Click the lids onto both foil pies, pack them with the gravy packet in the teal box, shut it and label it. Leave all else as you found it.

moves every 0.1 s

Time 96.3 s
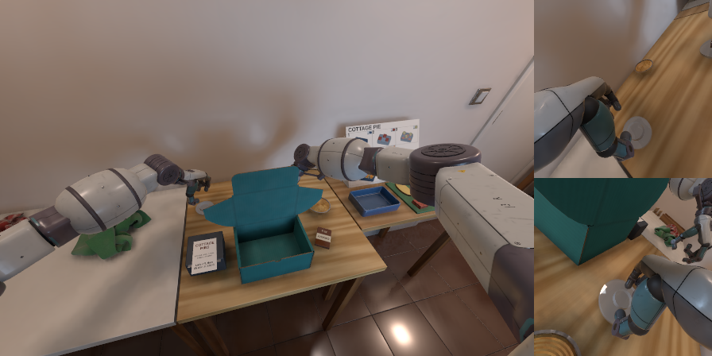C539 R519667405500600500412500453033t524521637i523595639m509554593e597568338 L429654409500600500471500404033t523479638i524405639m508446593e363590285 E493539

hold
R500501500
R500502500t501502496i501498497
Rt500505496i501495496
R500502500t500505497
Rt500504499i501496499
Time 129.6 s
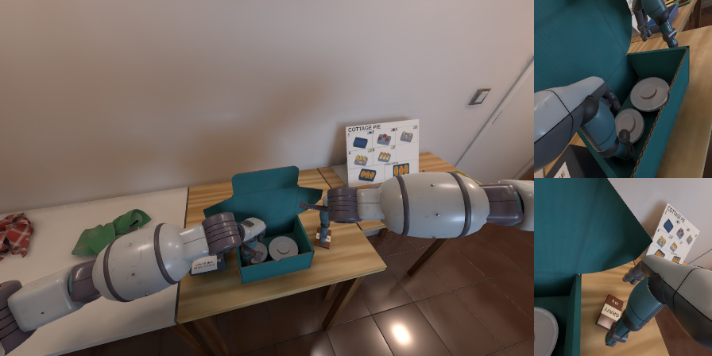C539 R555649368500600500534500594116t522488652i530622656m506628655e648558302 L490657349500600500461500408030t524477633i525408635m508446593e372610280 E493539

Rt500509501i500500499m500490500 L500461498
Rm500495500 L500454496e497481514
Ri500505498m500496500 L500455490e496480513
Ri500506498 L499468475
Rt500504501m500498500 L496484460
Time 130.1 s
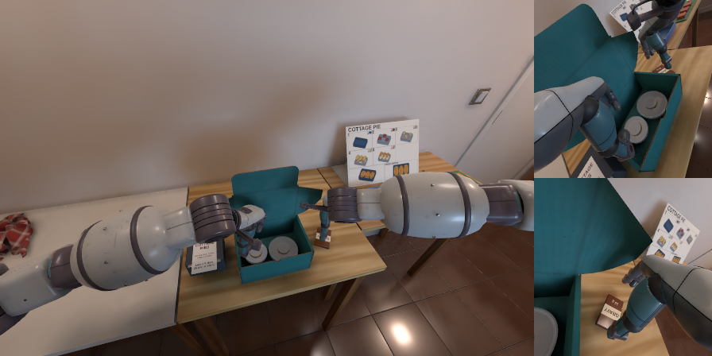C539 R554649367500600499534500594102t522497653i529618657m506619655e648558301 L490636341500600500461500408030t524477633i525408635m508446593e370602284 E493539

Rt499500500i500509498 L487495456
R500500499i500505498 L475496463
R500505499t500498500 L464492481499501500500e466478470
R500513499t500499500 L456488499499502500500e462468469
R501520499 L453485509e464465468
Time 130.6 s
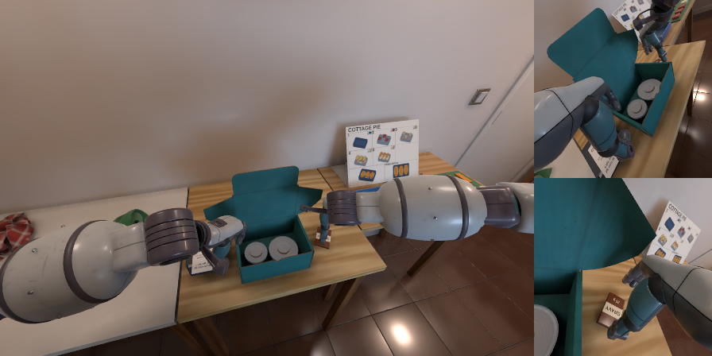C539 R555653367500600500534500594102t521496653i529618657m506619655e648559302 L473632330500600501459501409030t524477633i525408635m508446593e355595270 E493539

R502525499 L453485512499501500500e468467468
R501523499500499500500i501508498 L456486514e474469471
R500520499t500506501i500505499m500498500 L461488514500499500500e480474475
R500516499t500513501i500499500m500495500 L471490512500498500500
R500514499t501517502i500493502m500494500 L481494509500498500500
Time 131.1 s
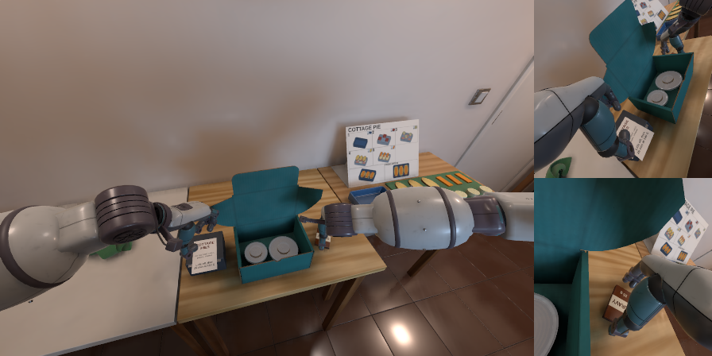C539 R555664367500600499533501594093t521505654i529620656m506616655e646564303 L453625337500600500460500408030t524477633i525408635m508446593e342580256 E493539

R501508500t500513501m500496500 L491498506
Rt500489499i500505498m500505500 L497499502
Ri500505498
hold
Rt500494499i500499499m500501500
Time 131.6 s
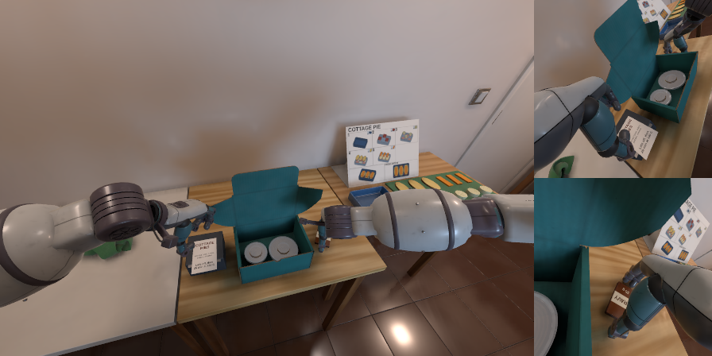C539 R555665367500600499533500594103t521497654i530621655m506619655e646565303 L452625338500600500461500408030t524477633i525408635m508446593e341579254 E493539

Rt500499500i500501500m500499500
R500502500t500506501i500498501m500497500
R500504500t500512501i500495501m500496500
R500505500t500512501i500493501m500496500
R500500500
Rt500501500i500501500m500501500
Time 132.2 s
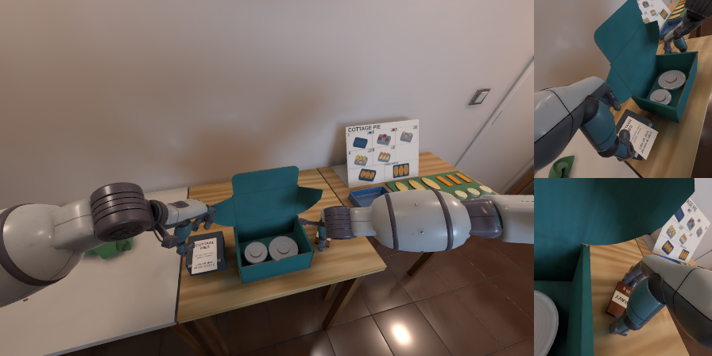C539 R555666367500600499533501594089t521506655i530616656m506615655e646565303 L452625338500600500461500408030t524477633i525408635m508446593e341579255 E493539

Ri500501500m500501500
Ri500500499
hold
hold
Ri500501500
R500500500t500497499i500502500m500501500
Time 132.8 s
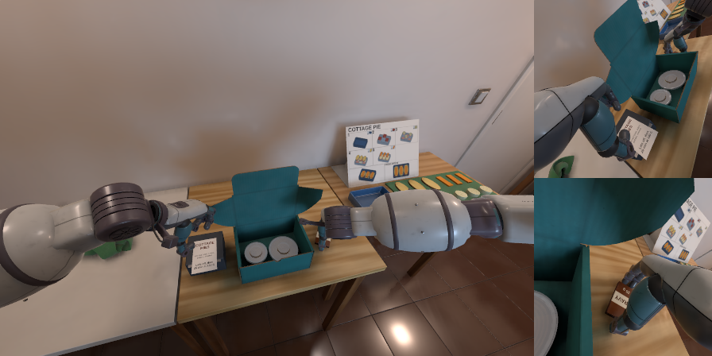C539 R555666367500600499533501594090t521505655i530616655m506616655e646565303 L452625338500600500461500408030t524477633i525408635m508446593e341579254 E493539

R500499500t500494499i500501499m500498500
Rt500499499i500498499m500495500
hold
Ri500495500m500495500
Rt500503500i500494500m500495500
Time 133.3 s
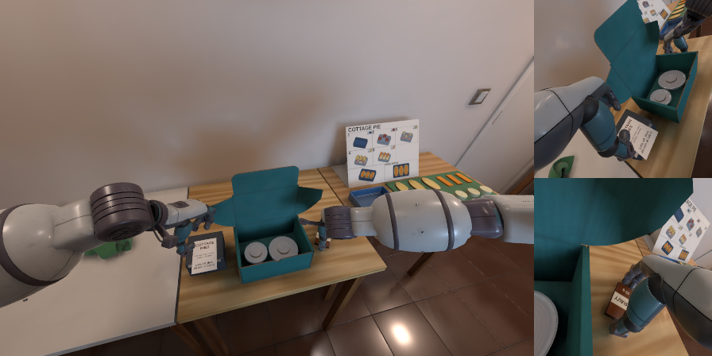C539 R555665366500600499533501594089t521503653i530614654m506612655e646565303 L452625338500600500461500408030t524477633i525408635m508446593e341579254 E493539

Rt500504500m500495500
Ri500495500m500495500
Rt500499500i500495500m500499500
Rt500499500i500499500
Rt500505500i500498500m500499500
Rt500511500i500496500m500497499
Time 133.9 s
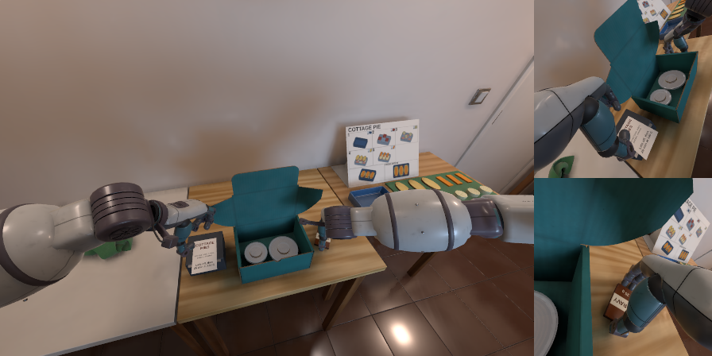C539 R555665367500600499533501594083t521504653i530608654m506608655e646565303 L452625338500600500461500408030t524477633i525408635m508446593e341579254 E493539

Rt501514500i500493500m500496499
hold
Rt501513500i500491500m500494500
hold
hold
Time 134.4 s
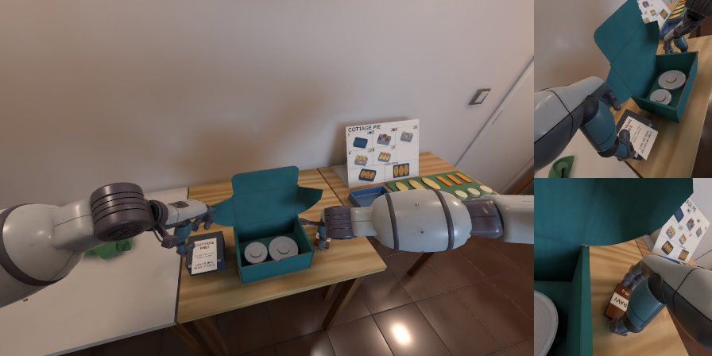C539 R555665367500600499533501594080t522507653i530607654m506607655e646565303 L452625337500600500461500408030t524477633i525408635m508446593e341579254 E493539

R500491499
R502482497500498500500
R509475488500493500500
R515475477500487500500
R521480470500483500500
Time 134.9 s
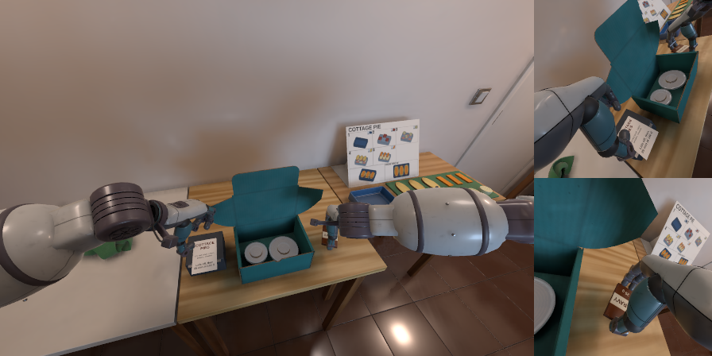C539 R560655360501600500520500598080t522507653i530607654m506607655e653560294 L452625337500600500461500408030t524477633i525408635m508446593e341579254 E493539

R521486468500482500500
R516488471500481501500
R508486474499481501500
R498483478499481500500
R489479482499481500500
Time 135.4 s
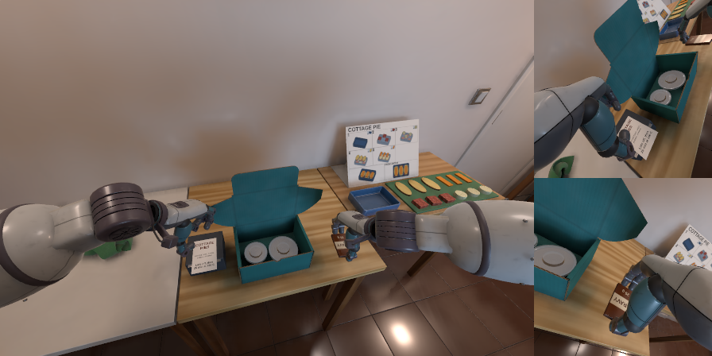C539 R564647346501600500486500599080t522507653i530607654m506607655e665554272 L452625338500600500461500408030t524477633i525408635m508446593e341579254 E493539

R482476486499481500500e505489490
R476474489499481501500e501490498
R472474491499481501500e499492504
R470476493500481500500
R468480495500481500500
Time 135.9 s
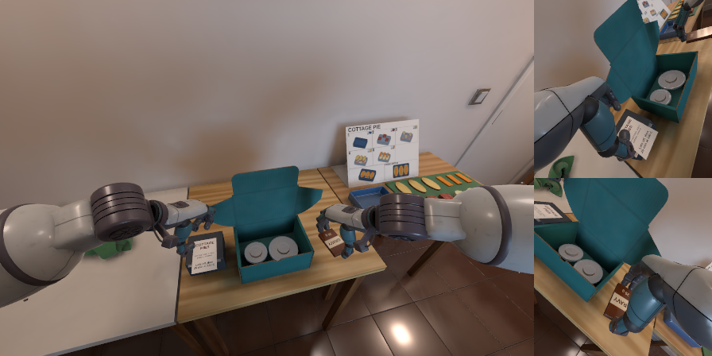C539 R550634341501600501452500588080t522507653i530607654m506607655e666550272 L452625338500600500461500408030t524477633i525408635m508446593e341579255 E493539

R467483497499481501500
R465488500499481501500
R463492502499481500500e484494534
R461496504499481500500e480493539
R459499507500481501500e476494540
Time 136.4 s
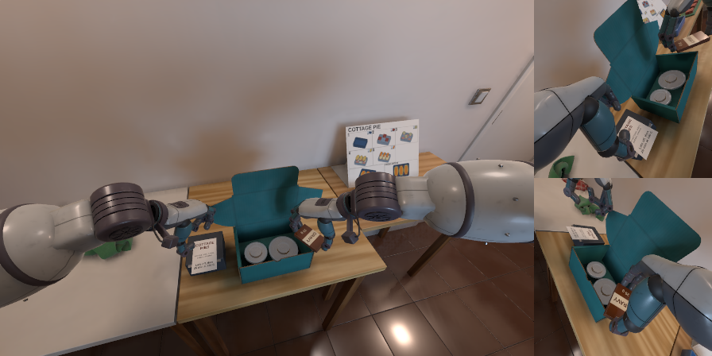C539 R531629341501600500424501565080t522507653i530607654m506607655e658547288 L452625337500600500461500408030t524477633i525408635m508446593e341579254 E493539

R458502508500481501500
R458503509500481500500t499513500
R458505509500481500500
R459504509500482501500
R467503507500486501500e472494530
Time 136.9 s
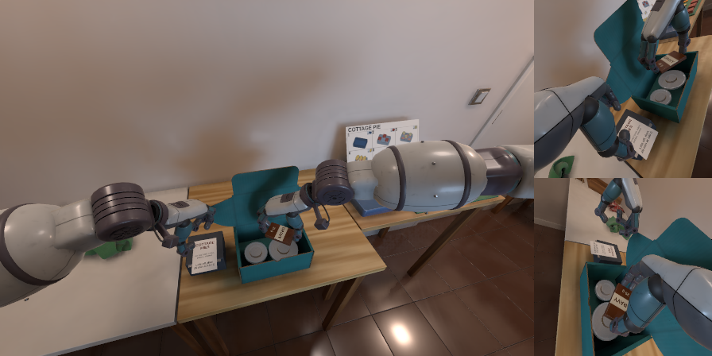C539 R509631346500600500407500536080t521507653i530607654m506607655e642545310 L452625338500600500461500408030t524477633i525408635m508446593e341579255 E493539

R477502504500490501500
R489500502500495500500
hold
R501500500500500501500
hold
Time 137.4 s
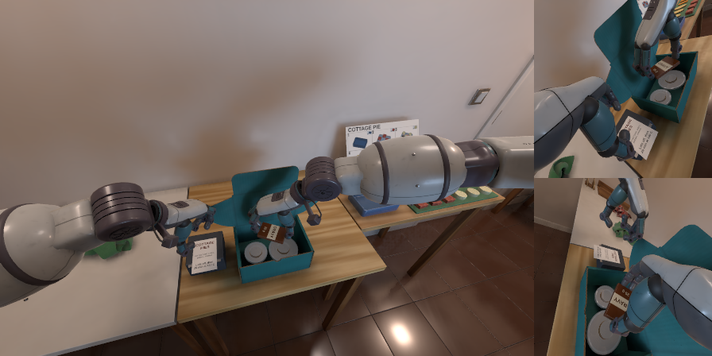C539 R505631347500600500405500530080t521507653i530607654m506607655e636544316 L452625338500600500461500408030t524477633i525408635m508446593e341579255 E493539

hold
R500506500
R500513500
R500523499
R500528499
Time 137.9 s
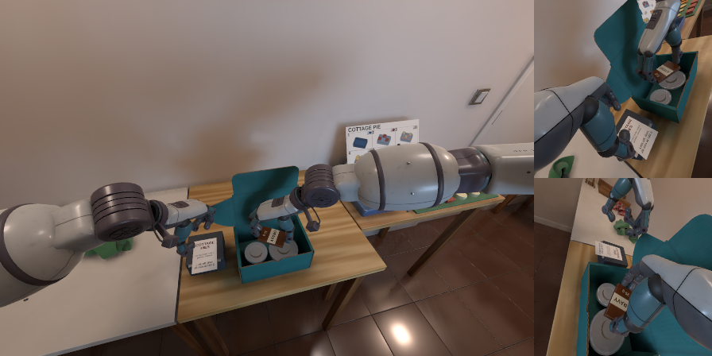C539 R505638347500600500405500530080t521507653i530607654m506607655e636547316 L452625338500600500461500408030t524477633i525408635m508446593e341579255 E493539

R500532500t501513500i500492500
R501531500e495513504
R501525500e496510503
R500516500
R500507500
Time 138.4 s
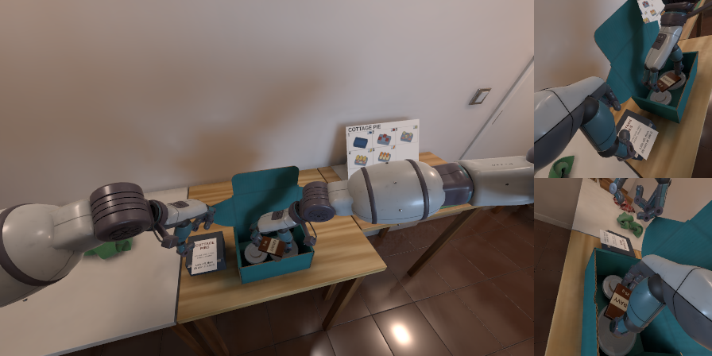C539 R505651346500600500405500530080t521507653i530607654m506607655e634554317 L452625337500600500461500408030t524477633i525408635m508446593e341579254 E493539

R500503499
hold
hold
hold
R500502500
R500505500
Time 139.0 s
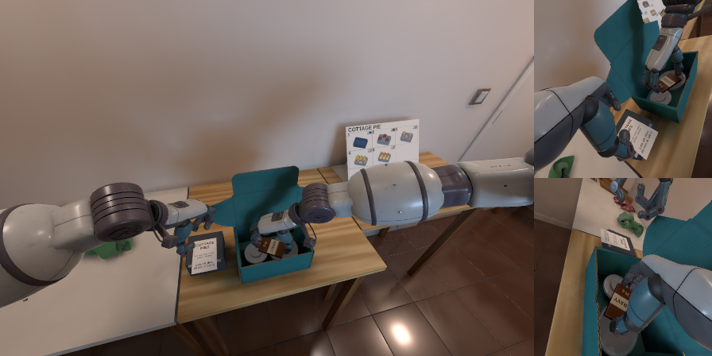C539 R505652346500600500405500530080t521507653i530607654m506607655e634554317 L452625338500600500461500408030t524477633i525408635m508446593e341579254 E493539

R500506500
R500506500
R500505500
R500506500
R500506500
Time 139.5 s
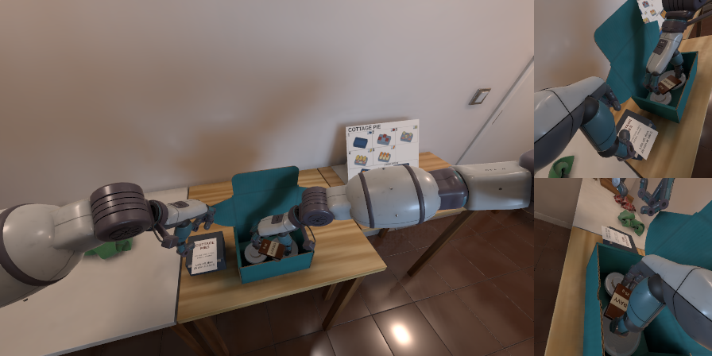C539 R505655347499600500405499530080t521507653i530607654m506606655e633556318 L452625338500600500461500408030t524477633i525408635m508446593e341579254 E493539

R500506500
R500499500
hold
hold
hold
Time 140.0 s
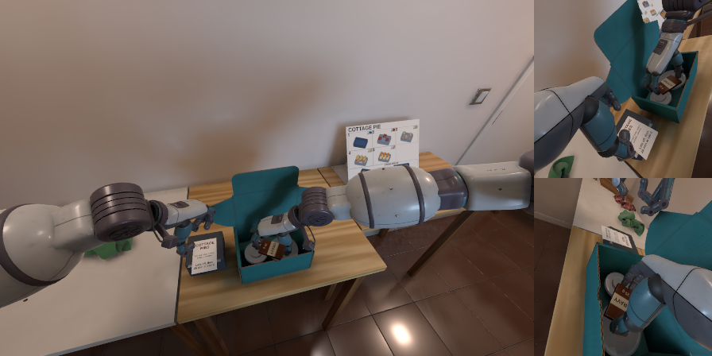C539 R505655346500600500405500530080t521506653i530607654m506606655e633557317 L452625337500600500461500408030t524477633i525408635m508446593e341579254 E493539

Rt502513500
hold
Rt501507500i500496500m500498500
Rt499500500i500499500m500501500
Rt499500500i500501500
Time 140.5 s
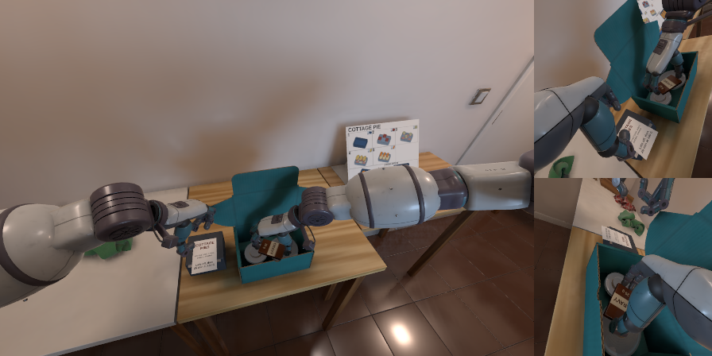C539 R505654347500600500405500530082t522505653i530607654m506607655e633556318 L452625337500600500461500408030t524477633i525408635m508446593e341579254 E493539

Rt499500500m500501500
Rt499500500i500501500m500501500
Rt500499500i500501500m500502500
Rt500495500i500506500m500506500
Rt500494500i500507500m500506500
Rt500497500i500505500
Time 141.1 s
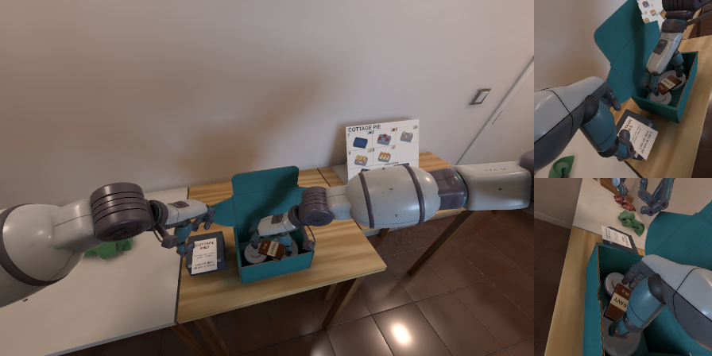C539 R505654347500600500405500530094t521500653i530614654m506613655e633556318 L452625338500600500461500408030t524477633i525408635m508446593e341579254 E493539

Rt500501500i500501500
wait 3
R500494500
R500486500
R500475500
R500468499
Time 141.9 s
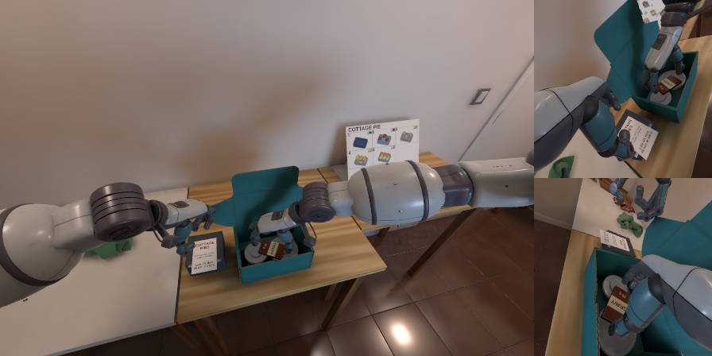C539 R505649346499600500405499530093t521501653i530614654m506614655e634554317 L452625337500600500461500408030t524477633i525408635m508446593e341579254 E493539

R500464500e504478498
R500466500
R500473500
R500483500
R499492501
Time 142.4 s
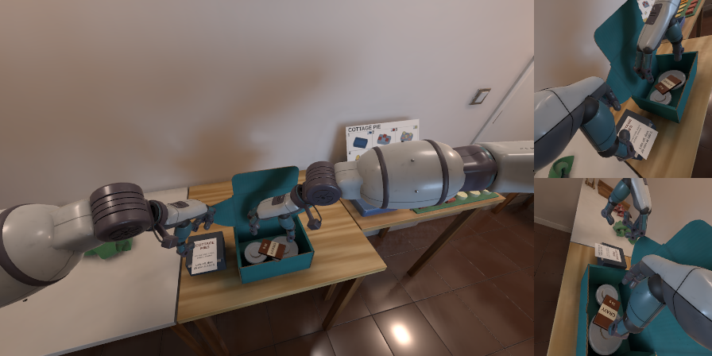C539 R505633346499600500405499530093t521501653i530614654m506614655e637545315 L452625337500600500461500408030t524477633i525408635m508446593e341579254 E493539

hold
R500500500
hold
hold
B493502498
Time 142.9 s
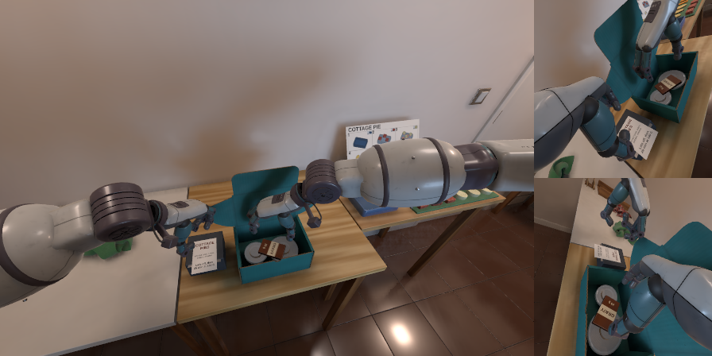C539 R505633346500600500405500530093t521501653i530614654m506614655e636545315 L452625337500600500461500408030t524477633i525408635m508446593e341579254 E493539

B481506494
B468511490
R499496494 B456515487
B447518485
B442520484
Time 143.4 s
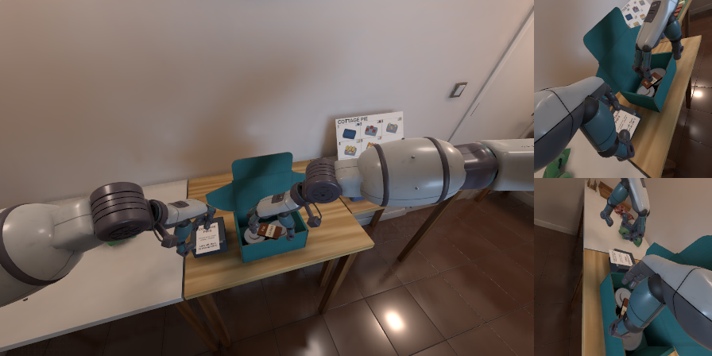C539 R505632346499600500405500530093t521501653i530614654m506614655e636545320 L452625337500600500461500408030t524477633i525408635m508446593e342579257 E493539

B441521483
B443520483
B449517485
B457514487
B468511490
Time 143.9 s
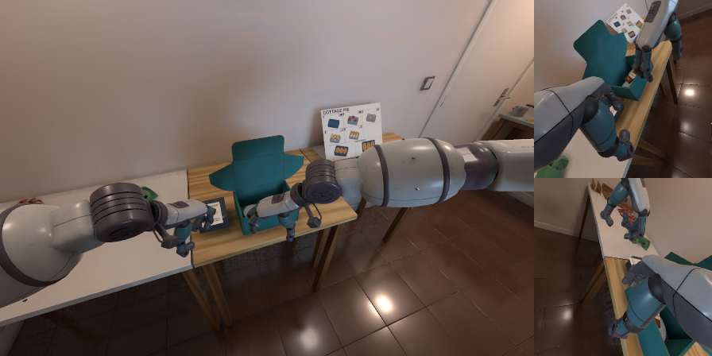C539 R505632347500600501405499530093t521501653i530614654m506614655e637545319 L452624338500600501461501408030t524477633i525408635m508446593e342579257 E493539

B480507494
hold
hold
hold
hold
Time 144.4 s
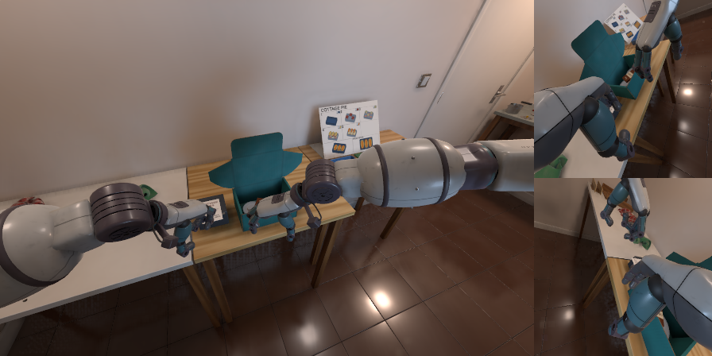C539 R505633346500600500405500530093t521501653i530614654m506614655e636545314 L452625337500600500461500408030t524477633i525408635m508446593e341579253 E493539

hold
hold
hold
hold
hold
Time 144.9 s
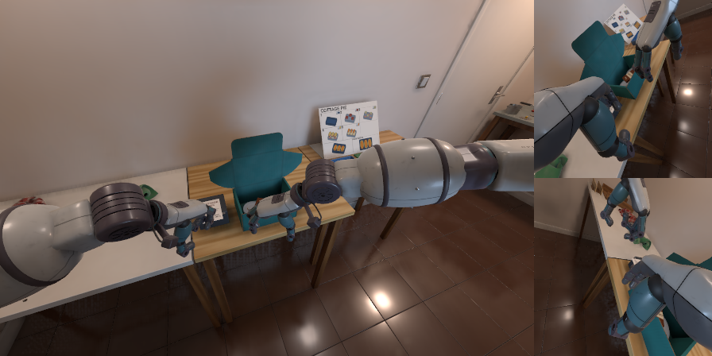C539 R505633346500600500405500530093t521501653i530614654m506614655e636545315 L452625337500600500461500408030t524477633i525408635m508446593e341579254 E493539

hold
hold
Lt500501503i500498504m500500502
Lt501507512i500488514m499498518
Lt500521519i502474519m498478545
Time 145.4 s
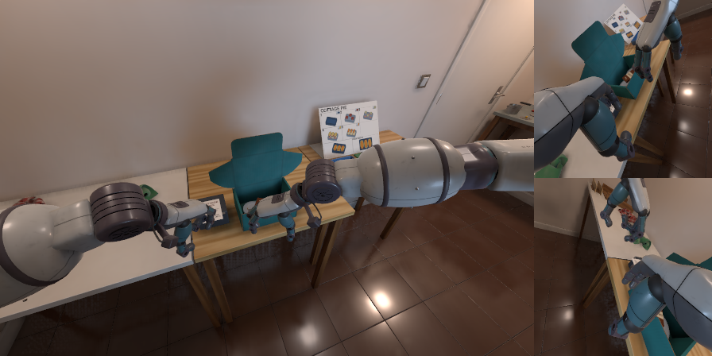C539 R505632346500600500405500530093t521501653i530614654m506614655e636545316 L452625337500600500461500408038t524481641i524399645m508446604e341579255 E493539

Lt499531516i503472514m498441556
Lt498527507i505480505m498430541
Li504492500m499445516
Lt498507498i503495498m500477500
Lm500492499
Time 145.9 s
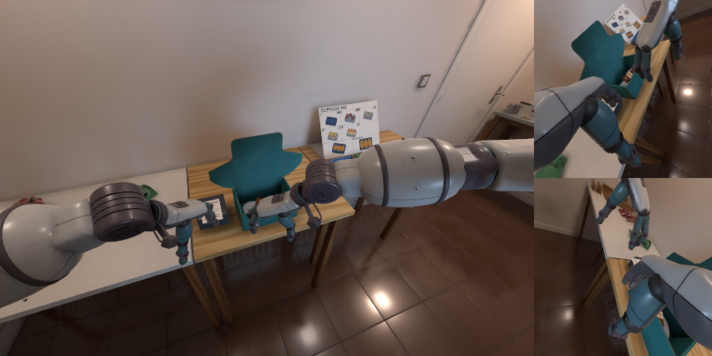C539 R505632346500600500405500530093t521501653i530614654m506614655e636545315 L452625337500600500461500408118t522512652i530375655m506373654e341579254 E493539

hold
Lt500501500
hold
hold
hold
R503495507498502502500t500501500i500499500m500499500 L496501506502499499500t500499500i500497499m500501500
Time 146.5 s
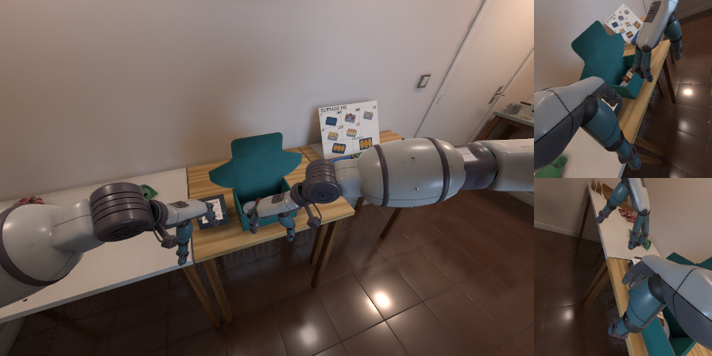C539 R505633346500600500405500530093t521501653i530614654m506614655e636545315 L452625337500600500461500408119t521514652i530376655m506370654e341579254 E493539

R507488515496505503500t500505500i500495500m500496500 L492503514504498499500t500496501i500501499m500505500
R512479525494508506500t500508500i500492500m500493500 L487504524507496498500t500493501i500504499m500508500
R516474533492510508500t500511500i500490500m500490500 L483506533510495497500t500491501i500506499m500510500
R519470539491511509500t500511500i500489500m500489500 L480507539512495496500t500490500i500505498m500511500
R520468540491512509500t500511500i500489500m500489500 L479508542514494496500t500489500i500506499m500511500
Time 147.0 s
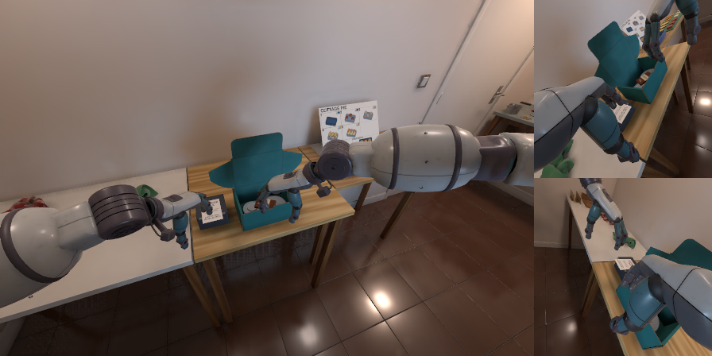C539 R511621360488599489410493544071t521512653i530603654m506604655e642543310 L444627352504599514467514407101t522503653i530383655m506381654e340581250 E493539

R520467540491513509500t500511500i500489500m500489500e509496490 L478507543515494496500t500489500i500508500m500511500
R520468541490513509500t500510500i500489500m500489500e507497493 L479508543515494496500t500489500i500510500m500511500e502512494
R519468541491513509500t500509500i500489500m500489500e504499495 L480508543516494496500t500489500i500511500m500510500e505516497
R519468540491513509500t500509500i500495500m500495500e503500496 L482509544516494496500t500495500i500505500m500505500e509522499
R520468540491512509500t500507500i500495500m500494500e501499498 L484508546516494496500t500496500i500505500m500504500
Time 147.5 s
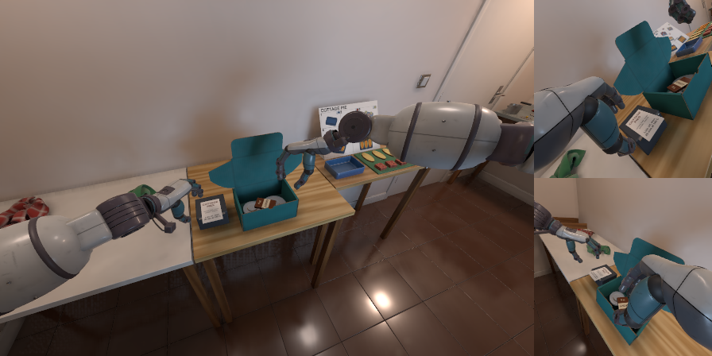C539 R520603381467592478425489565040t521527653i530587655m506588655e645542306 L434631376508591540479541411071t522488653i530396654m506397654e342588248 E493539

R520468540491512508500t500500499i500498500m500498500 L487508546516495496500t500499500i500502500m500501500
R519469540491513508500t500503499i500494499m500496499 L491509544515495497500t500493500i500505500m500503500
R518469540492513509500t500501500i500499500m500499500 L493508540514496497500t500498500i500501500m500501500
R516471540492513509500i500499500m500499500e495497506 L495505531511497498500t500496500i500503500m500502500
R513474541491512509500t500505500i500498500m500498500e491496510 L497504520508498499500t500502500i500499500m500499500
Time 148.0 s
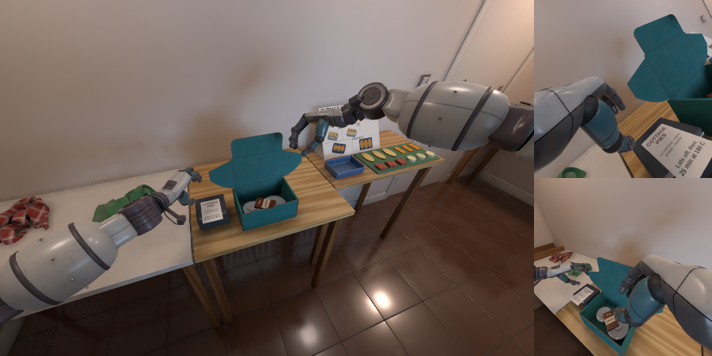C539 R529586402448581473444491582033t521531653i530583654m506585655e644542307 L429634398509579560488561422064t522484653i530400655m506399654e352605251 E493539

R505479541490512510500t500501500i500501500m500499500e487500514 L499502510
R498485540490512511500m500501500e484504517 Lm500499500
R490492540491511511500m500501500e481507519 L500500501501499500500
R487497538492511511500e480508519
R486501529493509509500
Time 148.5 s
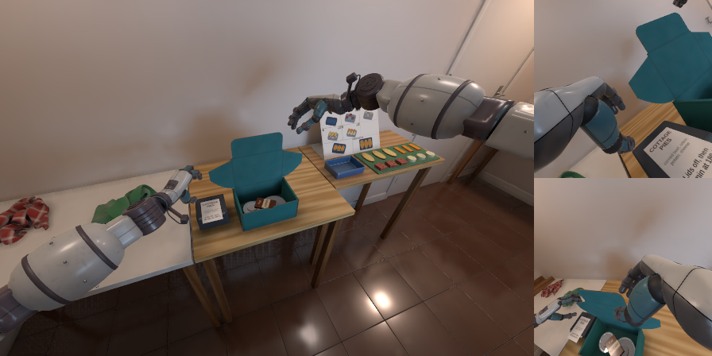C539 R527578424428563472462498593032t521532653i530584654m506584654e635544317 L429635400509577564489564424066t522485653i530399655m506399654e355609251 E493539

R489501520496506507500
R493501509
R498501502500501501500
R500499499500501500500
hold
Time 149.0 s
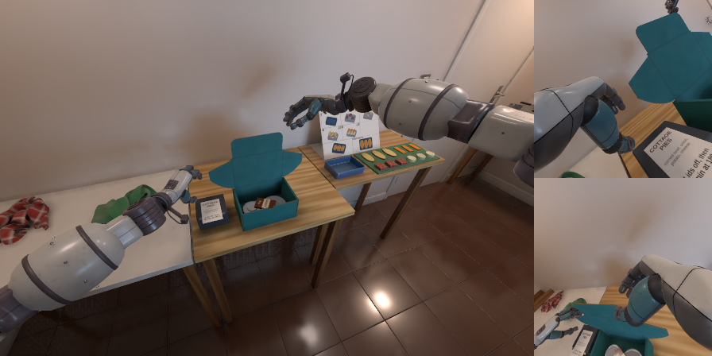C539 R524578429422557474468500595032t521532653i530584654m506584654e631546320 L429634401509576564489564424066t522485653i530399655m506399654e355609251 E493539

R500501500
hold
hold
R493504498 L500500500
R485508496
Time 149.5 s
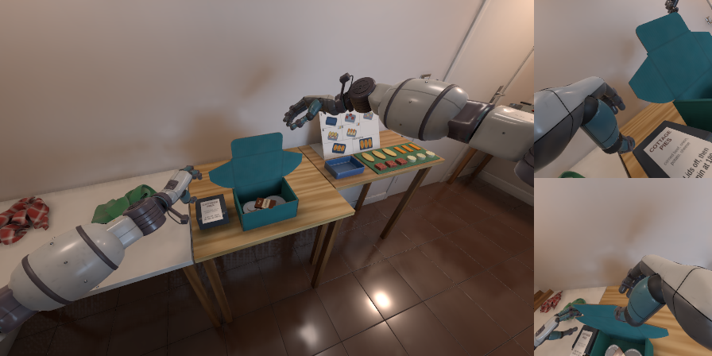C539 R523578429422557474468500595032t521532653i530584654m506584654e631546320 L429634401509577564489564424066t522485653i530399655m506399654e355609251 E493539

R478513494
R476514493e494502505
R477515493e494501504
R480513494e495502504
R483512494e496503503
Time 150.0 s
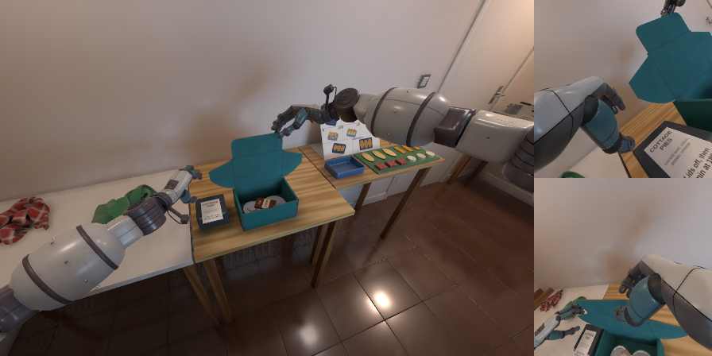C539 R511585426423558474468500595032t521532653i530584654m506584654e628547322 L429634401509576564489564424066t522485653i530399655m506399654e355609251 E493539

R486512495e496503503
R492504497
R497502499
hold
Rt500501500i500499500m500498500
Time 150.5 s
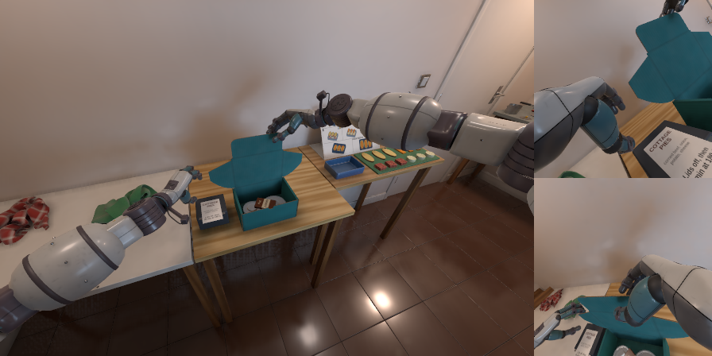C539 R507589425422557474468500595032t521532653i530584654m506584654e627548323 L429635401509577564489564424066t522485653i530399655m506399654e355609251 E493539

Rt500504500i500496500m500495500
hold
Rt500504500i500496500m500495500
Rt500503500i500496500m500495500
Rt500503500i500496500m500495500
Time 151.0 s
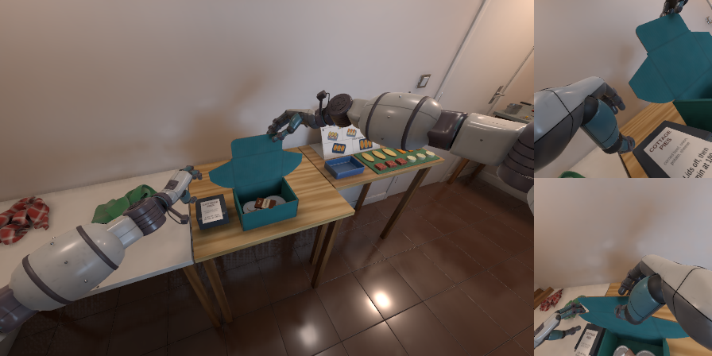C539 R507588425422558474468500595022t522537653i530579654m506578655e627548323 L429635401509577564489564424066t522485653i530399655m506399654e355609251 E493539

Rt500503500i500496500m500495500
Rt500503500i500496500m500495500
Rt500503500i500496500m500495500
Rt500503500i500496500m500495500
Rt500503500i500495500m500495500
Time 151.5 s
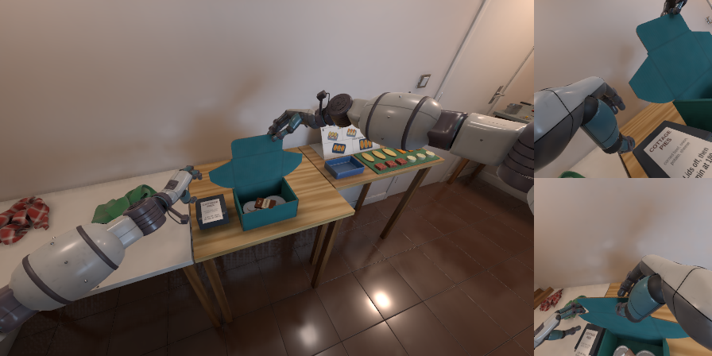C539 R508588425422557474468500595010t522541653i530573654m506570655e627548323 L429635401509577564489564424066t522485653i530399655m506399654e355609251 E493539

Rt500503500i500495500m500494500
Rt499504500i500495500
Ri500495500
Rt500499500i500499500
Rt501504499i500498499m500497499
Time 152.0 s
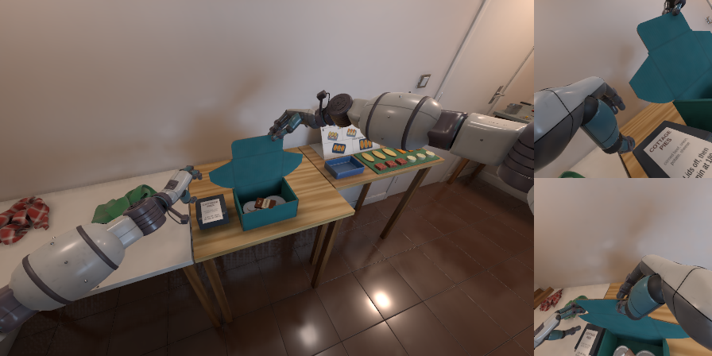C539 R508588425422558474468500595002t522543653i530567655m506566655e627548323 L429635401509577564489564424066t522485653i530399655m506399654e355609251 E493539

Rt501510497i500495498m500495498
Rt501514496i500493497m501495497
Rt501512496m501494497
Rt501513496i500494498m501493497
Rt501512496
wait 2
R501500496504500501500
